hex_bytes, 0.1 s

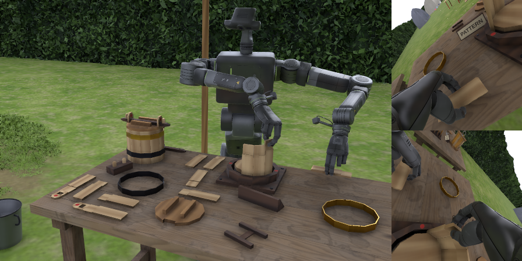R 276 467 1308, -10 98 -14, 59 -5 -81, 4, tips 14 38 124, 24 56 125, 6 57 125, -10 43 56, -22 42 51. L 535 595 1347, 0 100 0, 44 1 90, 38, tips 15 -20 124, 24 -73 125, 7 -73 125, -10 -40 59, -21 -40 54. Base. Camera 638, 0 31 95, 100 0 0

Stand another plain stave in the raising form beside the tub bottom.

800800800800800800FE6800800800800800800800800800800800800800800800800800800800800800C03800800800800800800800800800800800800800800800800800800
